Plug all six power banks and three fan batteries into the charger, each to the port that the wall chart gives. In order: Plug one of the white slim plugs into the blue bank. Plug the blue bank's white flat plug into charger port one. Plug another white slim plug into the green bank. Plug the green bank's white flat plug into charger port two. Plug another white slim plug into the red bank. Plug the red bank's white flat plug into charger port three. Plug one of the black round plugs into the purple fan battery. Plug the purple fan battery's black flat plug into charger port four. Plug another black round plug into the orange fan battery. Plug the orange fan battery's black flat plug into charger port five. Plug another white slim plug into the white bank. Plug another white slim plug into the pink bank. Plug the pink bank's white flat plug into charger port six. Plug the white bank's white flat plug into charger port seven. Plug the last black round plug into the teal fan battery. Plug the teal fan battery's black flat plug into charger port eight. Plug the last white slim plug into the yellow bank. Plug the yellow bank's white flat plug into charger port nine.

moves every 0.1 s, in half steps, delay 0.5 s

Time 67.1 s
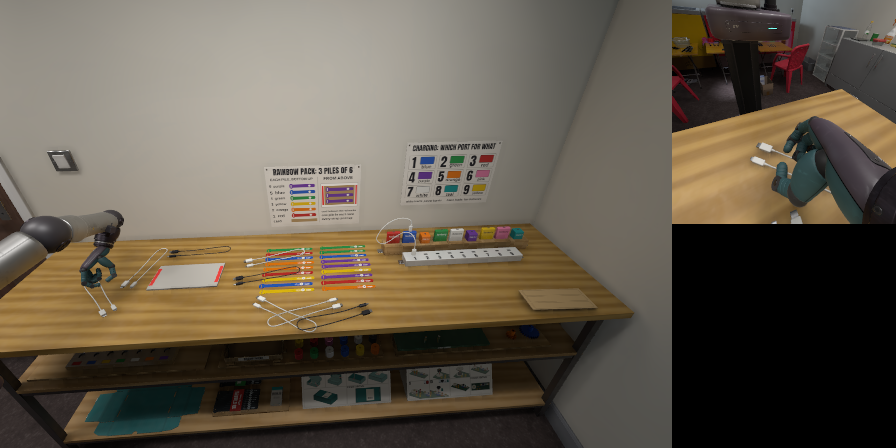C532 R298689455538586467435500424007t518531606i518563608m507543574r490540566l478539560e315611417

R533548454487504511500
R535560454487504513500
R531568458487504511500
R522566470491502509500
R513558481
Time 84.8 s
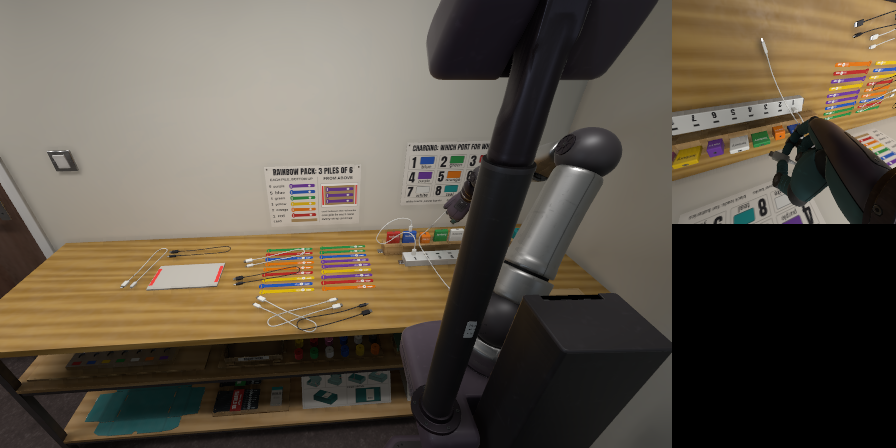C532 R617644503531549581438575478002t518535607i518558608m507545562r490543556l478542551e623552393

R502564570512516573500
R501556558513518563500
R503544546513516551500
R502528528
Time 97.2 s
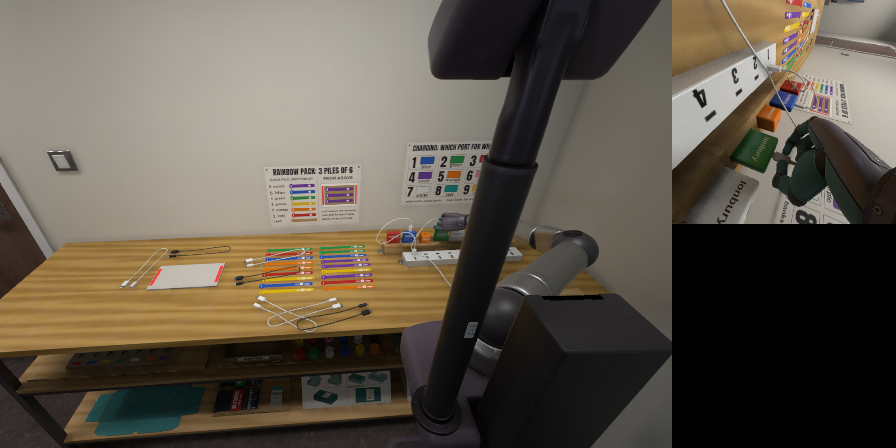C532 R617678535495551586400502493002t519534607i518558608m507545562r490543556l478542551e655620412

hold
hold
R498506498
R498514498
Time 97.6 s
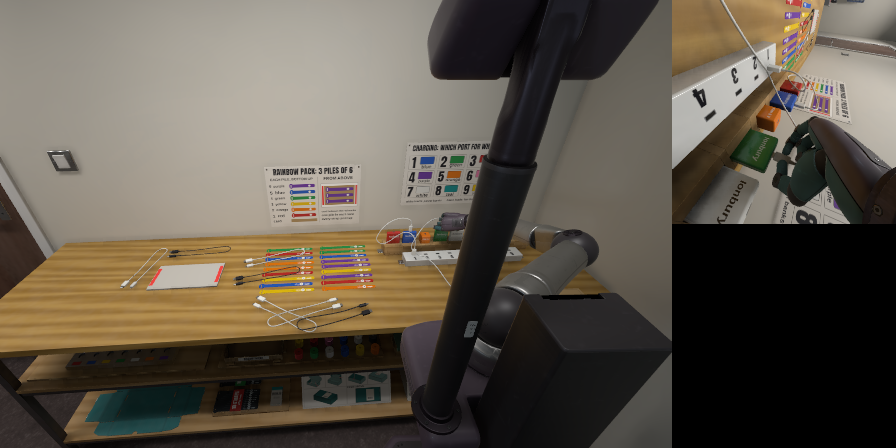C532 R617678535495551586400502492002t519534607i518558608m507545562r490543556l478542551e656620411

R498514498
R500508498
hold
hold
R500502498t501510495i502491495
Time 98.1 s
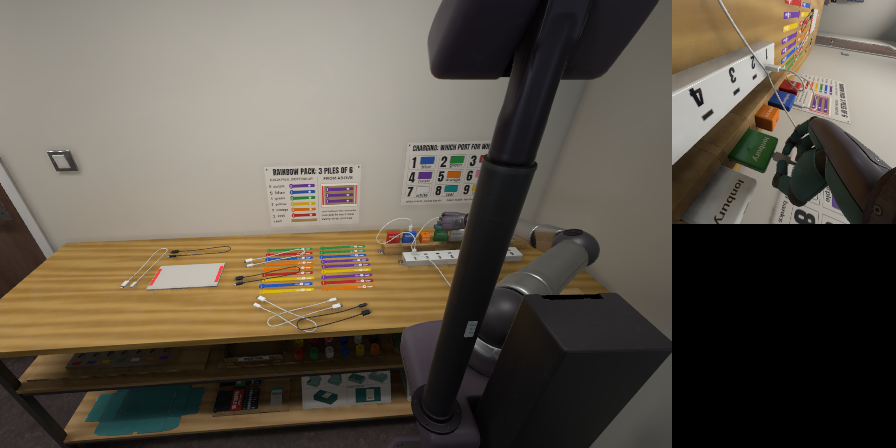C532 R617677535495551586400502493002t519534607i518558608m507545562r490543556l478542551e656620411

R500498498t501500500i500499500
Rt500498500i500502500
R500496498t500495501i499504500
R498492498504500502500i499504500
R498484498510500503500t500498500i500504500m500500501
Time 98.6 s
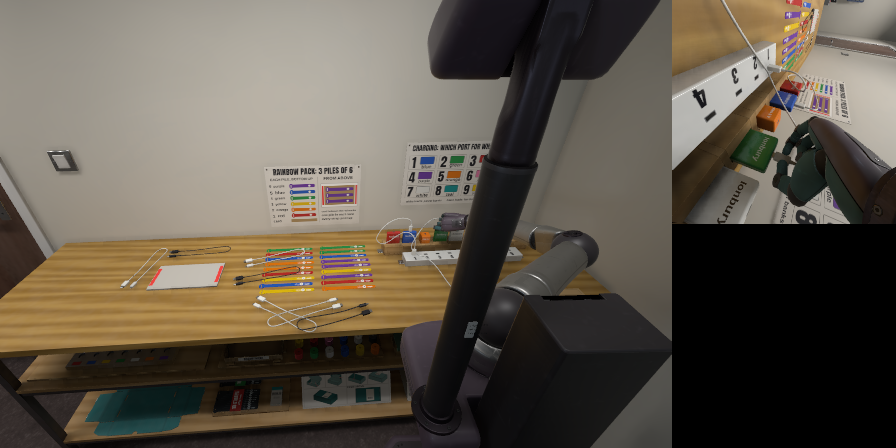C532 R617678535495551586400502493002t518534607i518558608m507545562r490543556l478542551e656621411

R498480498512500505500i500502500m500499505r500500503l500498504
R500478500514500505500t499500499m500499506r500497506l500499503
R500484500t499500499m500500506r500499504l501497504
Rm500500506r500497504l501499504
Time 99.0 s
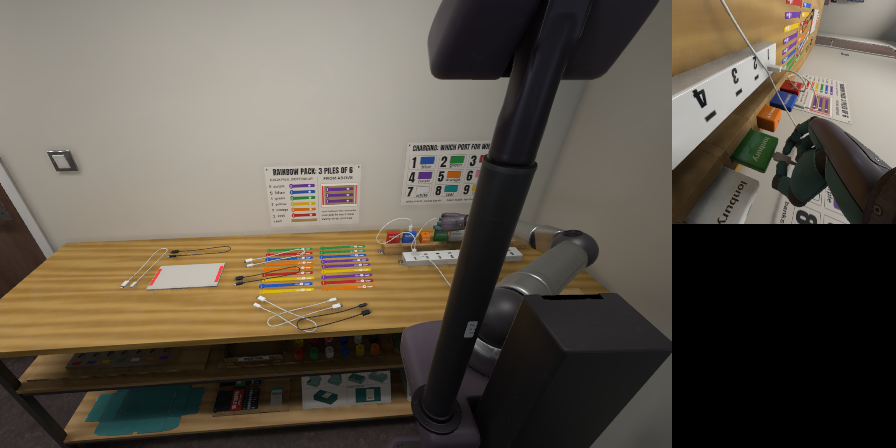C532 R617678535495551586400502493005t518532607i518560608m507545562r490543556l478542551e656620411

Rm500499505r500498503l501499504
Rm500499504r500499503
Rr500500502
Rl500500501
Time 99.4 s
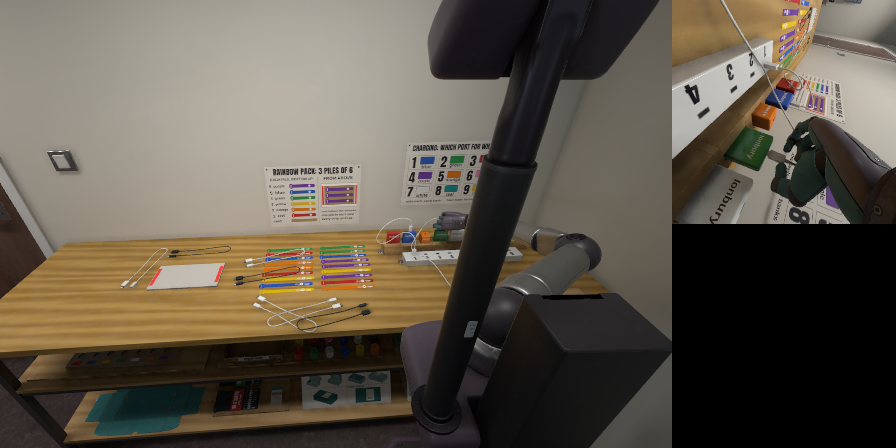C532 R616675535494546588400500493009t518530607i518563608m507544567r490542559l478540554e657622410

Rt500505500i500495500r500501502
R498498498
Ri501495500
Ri501495500
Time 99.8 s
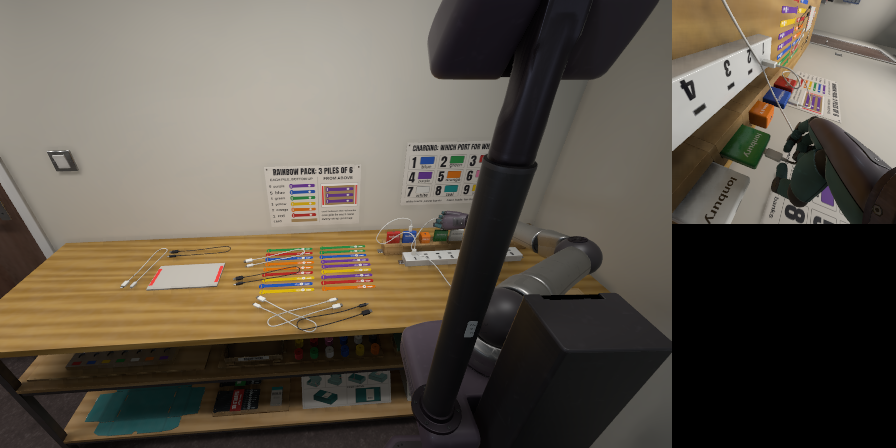C532 R617675535493544589400500493008t517530606i518563608m507543574r490540564l479539559e657624409

Rt500501500i501495500
Rt500500499i500497498
R498500498t501507495i501493494m500500498r500500497l500501498
R498504498t502513491i503488491m500500497l501500497
R498510498t502511494i502491494m500500497r500500497l501501497
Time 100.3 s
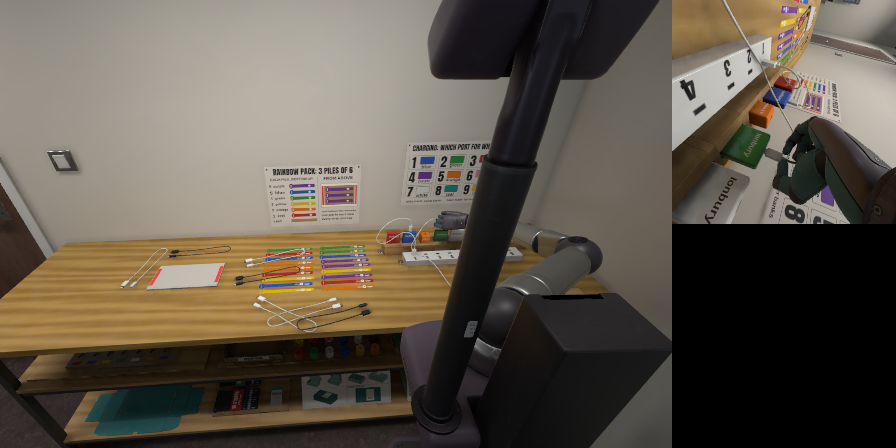C532 R616675535493544589400500493002t517534606i518559608m507543574r490540566l479539559e657624409

R498514498t501508496i501492496m500500497r500500497l501501497
R498518498t502510495i502490495m500500497e502540494
R500522498t502512493i502489493m500500497r500500497l500500498e502540494
R500524498t503514492i503487491m500500497r500500497l500500498
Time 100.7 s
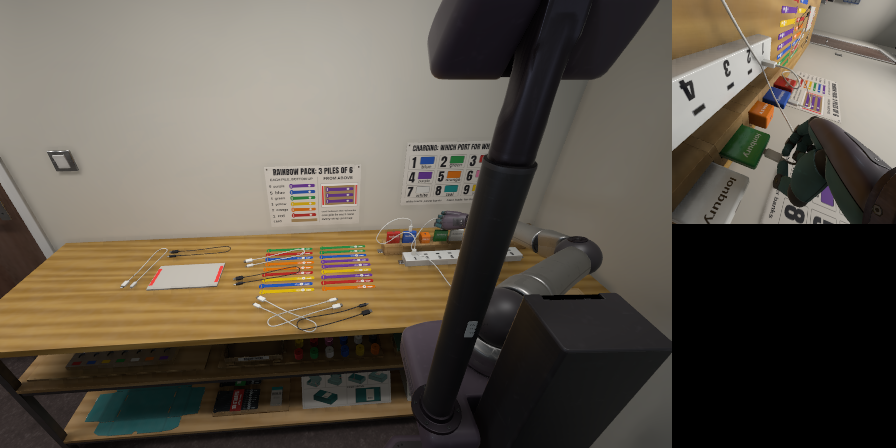C532 R616674535493544589400500493001t517534606i519556608m507544574r490541566l479539559e657624409

R500524498t505515491i504484490m500500497l500500498
R498522498t506517490i504483488m500500497r500501497l500501498
R496512498m500500497l500501498
R496502498
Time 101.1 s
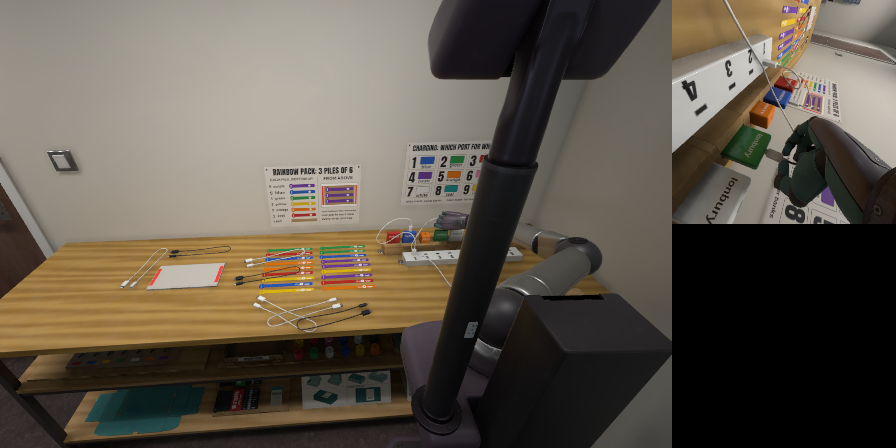C532 R616675535493544590400500493001t516534606i518557608m507544569r490541562l479540555e657625409

R496500498m500501498r499501499l500501499
hold
hold
Rr500501499
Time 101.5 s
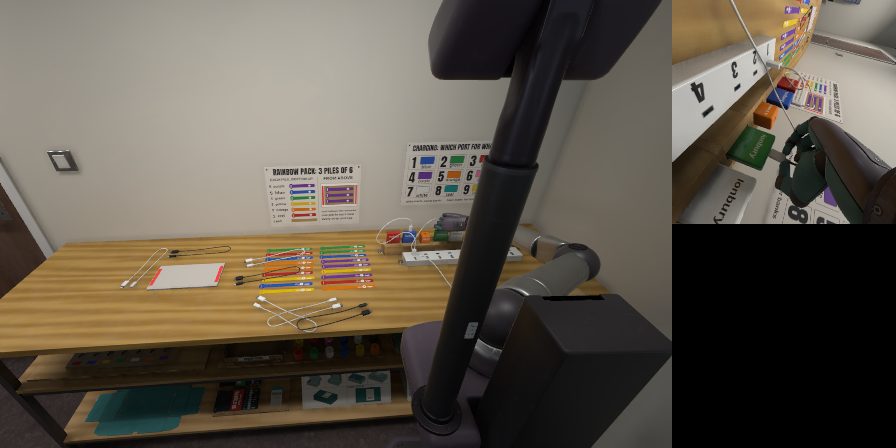C532 R617677535493544590400499493001t515535606i518558608m507544566r491541558l479540553e658629408

hold
hold
hold
R498498498
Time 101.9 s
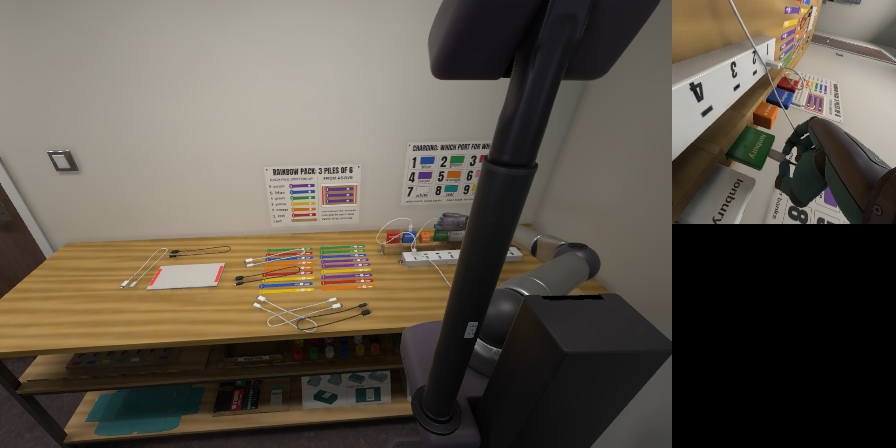C532 R617677535493544589400500493002t515534606i518558608m507545563r490542557l478542551e658628408

hold
hold
hold
R498498498
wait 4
Rt503510495i502490495
Rt500501500i500499500
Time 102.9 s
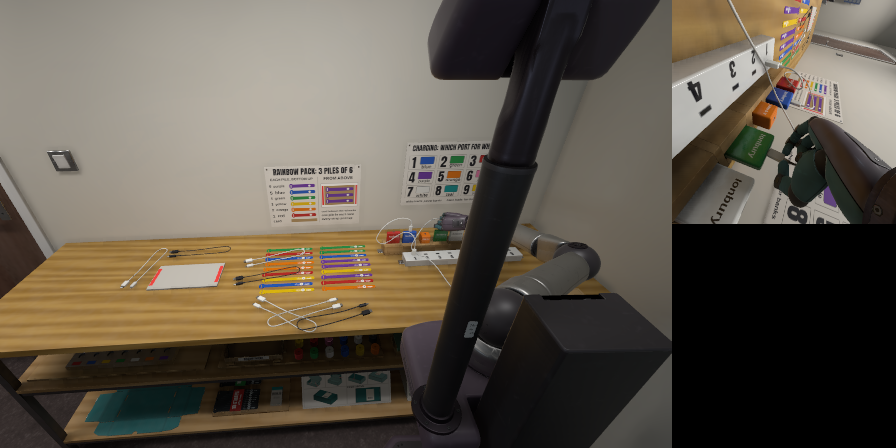C532 R617676535493544589400500493002t517534606i518557608m507545563r490543556l478542551e658628408

Rt500498500i500502500
Rt500495501i499504500
Rt500491500i499511499m500499502r500499502l500499501
Rt501490501m500499506r500499504l500498504
Rt500496500i499506500m500498507l501497504
Rm500499507r500499506l501499505
Rt501502499m499500505l500500503
Rm499501504r500499505l500500503
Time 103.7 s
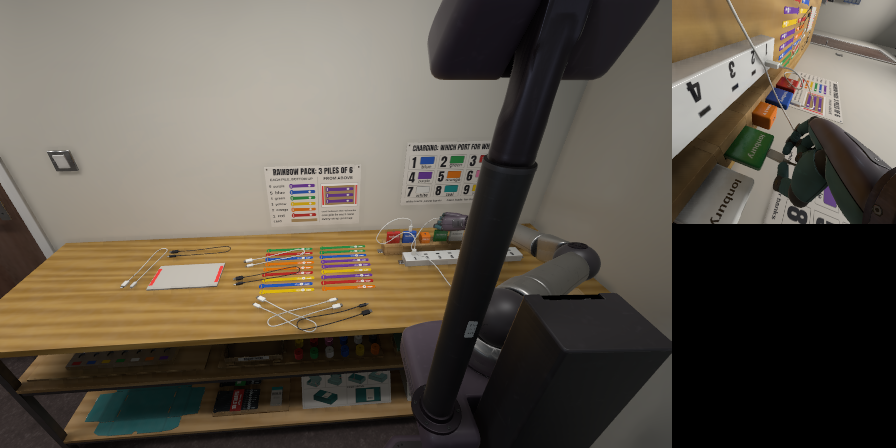C532 R616676535493544589400500493007t516531607i518560608m507545563r490543556l478542551e658628408

R500496492r500500502
R499494482r500500502l500500502
R500486468498500498500
R499476452488500499500
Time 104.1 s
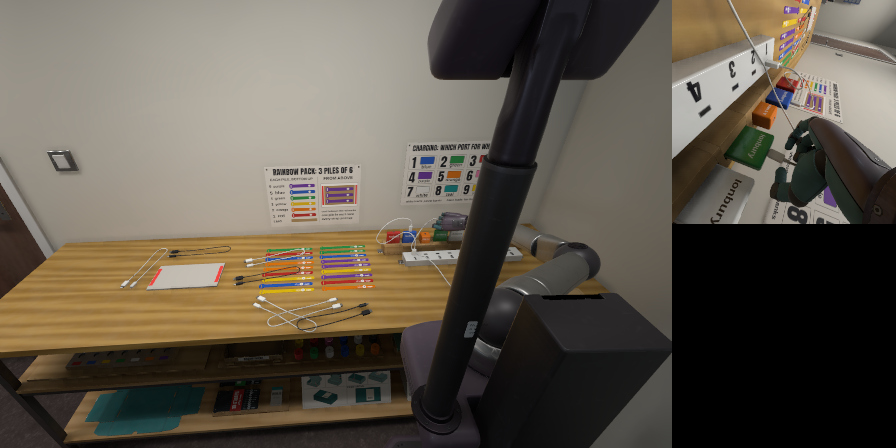C532 R616676535493544589400500493016t516525607i517568608m507543571r490541562l479539556e658628408

R499464436474502497500l501500501
R498454418456504496500
R495456408440504497500
R493462410430506496500
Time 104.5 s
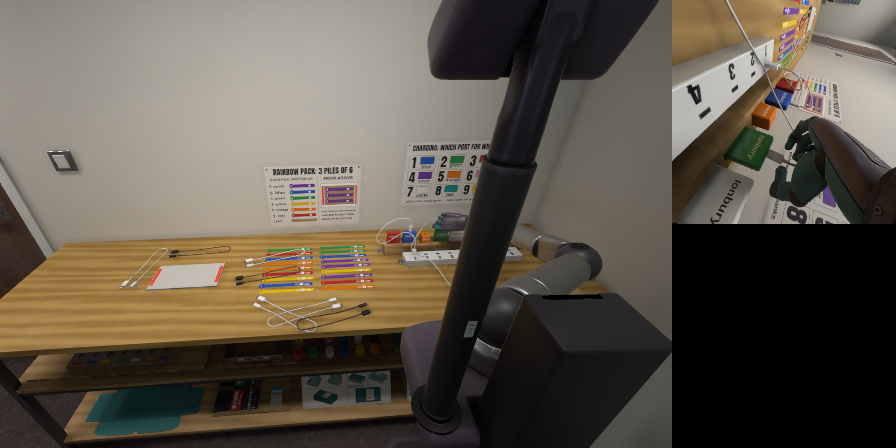C532 R617676534493544589400500493015t518526606i517568608m506543574r490540566l478539559e658628408

R491470416426506496500
R492478424424506496500
R492486428424506498500
R492496430424508498500
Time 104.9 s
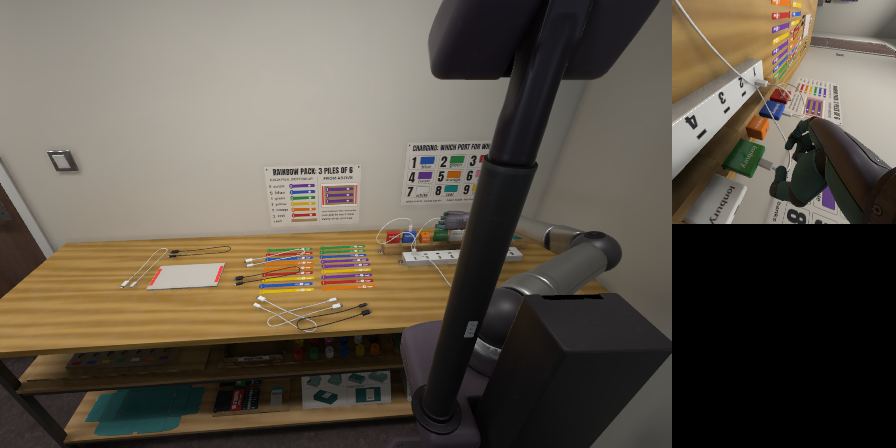C532 R616671524495557582400500494015t518526606i517568608m506543574r490540566l479539560e661616403

R492508430424508498500
R492522430424506498500
R492536432424506500500
R492548432424506500500
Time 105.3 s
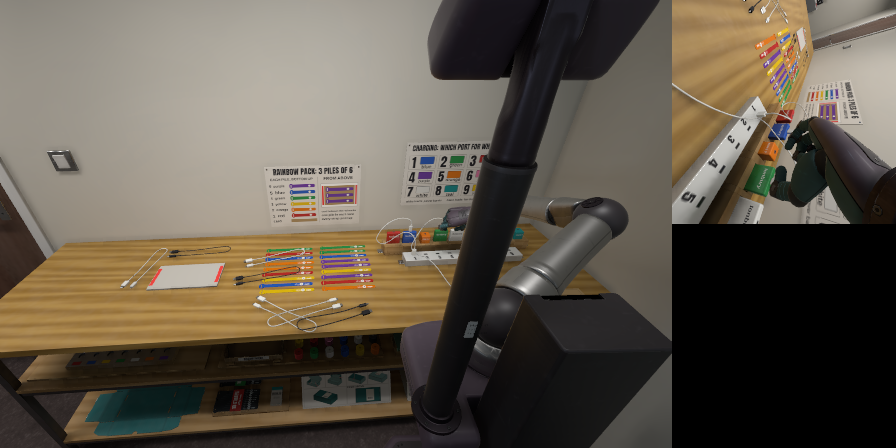C532 R616668510498584554400500497015t518526606i517568608m506543574r490540566l479539560e654593404

R490556432424506500500
R490562432424506502500
R493560436428506502500
R495552444438504501500
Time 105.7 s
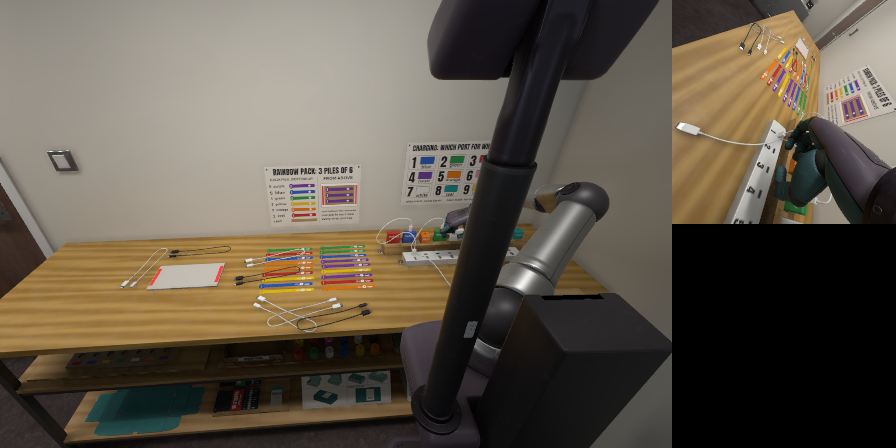C532 R615670497500599515400499501015t518526606i517568608m506543574r490540566l479539560e646586410

R496540456454502501500
R496522472472502502500
R497510486
hold
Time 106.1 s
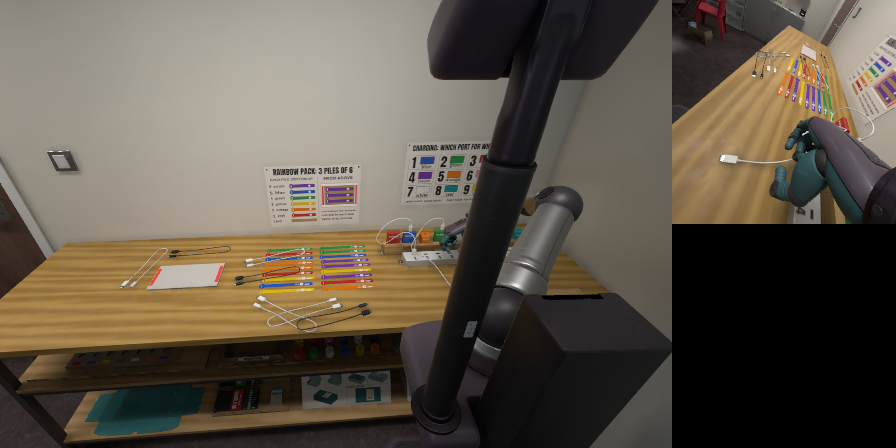C532 R613679485498597474400499505015t518526606i517568608m506543574r490540566l479539560e640593420

hold
hold
hold
hold
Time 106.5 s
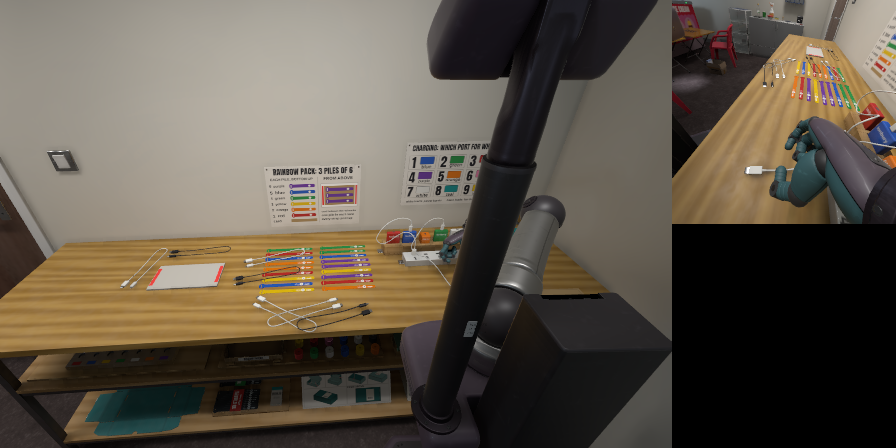C532 R613685478497587451400500506015t518526606i517568608m506543574r490540566l479539560e637602426

R497514486500490500500
R497530474500478500500
R494552456500464500500
R493566446500456500500
R493580444500456500500
R495586452500462500500
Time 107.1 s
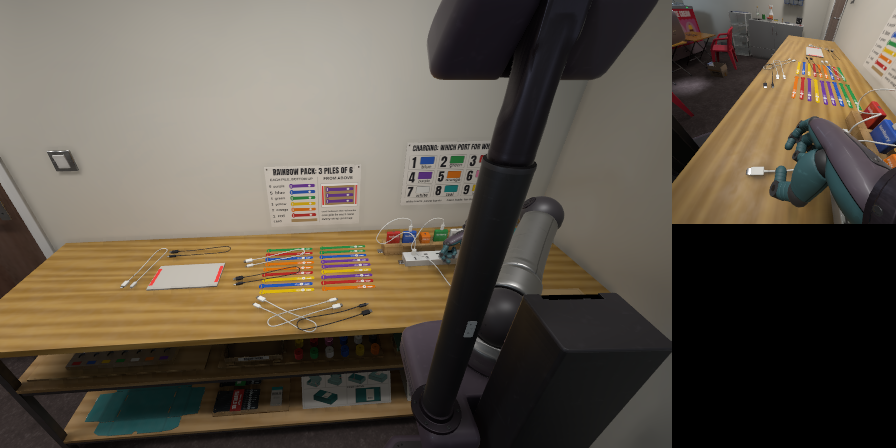C532 R613685478496587450400500507015t518526606i517568608m506543574r490540566l479539560e637603426

R496582466500474500500
R497570482
R499546490
hold
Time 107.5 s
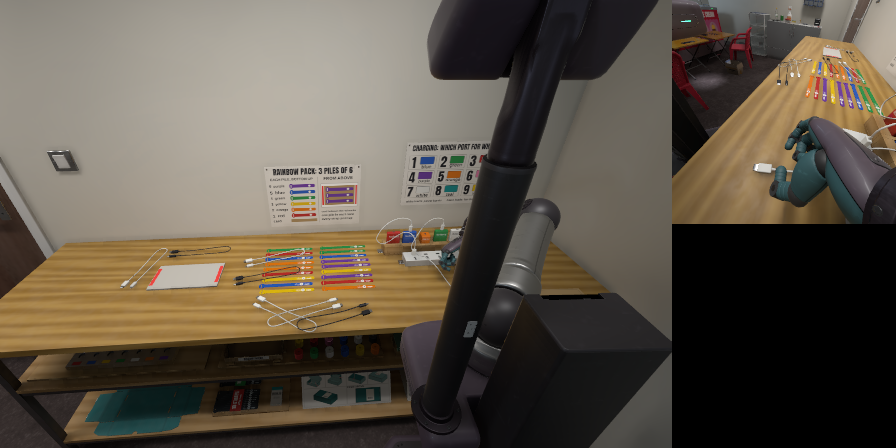C532 R612692473504587450400500491015t518526606i517568608m506543574r490540566l479539560e636605428

R500508498502498500500
R500502498
hold
hold
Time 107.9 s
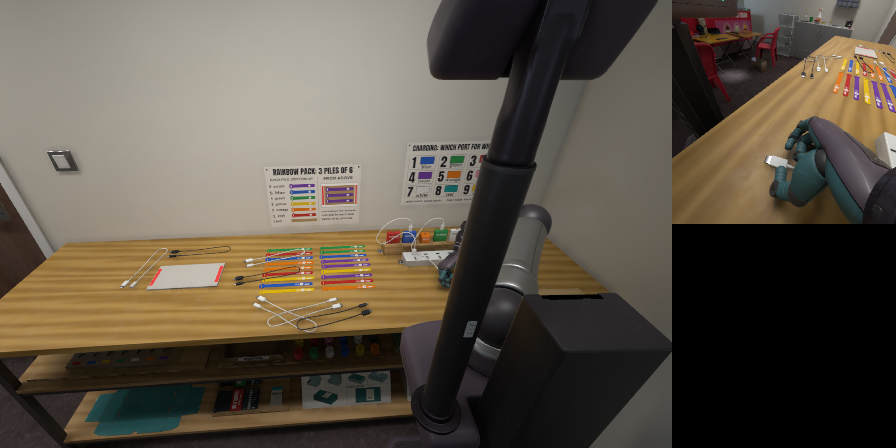C532 R612705467512586451403500474015t518526606i517568608m506543574r490540566l479539560e634612431

Rt500505500i501495500
hold
hold
Ri500495500
